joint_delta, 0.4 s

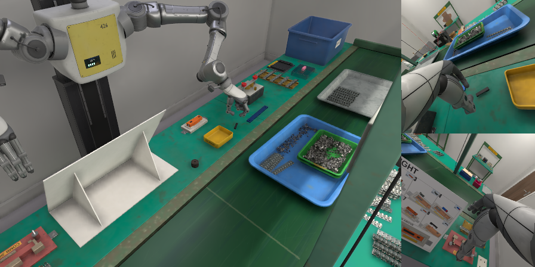R joints 9 134 -28 130 89 -20 43, 493 -501 1050, 0 0 -100, 100 0 0, 104, tips 9 -10 133, 25 112 135, 7 113 135, -11 113 131. L joints 65 71 -96 119 28 -67 111, 622 331 808, 3 1 -100, -91 -40 -3, 10, tips 17 -32 122, 18 -69 124, 6 -47 80, -11 -43 71. Torso joints 668. Base. Camera 1193 -588 1552, -51 59 -62, 76 65 0

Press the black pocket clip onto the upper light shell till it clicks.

R500500500500501500499500 L492495499491489500504501t499500500i500499500m500500500r500500500 B500500500
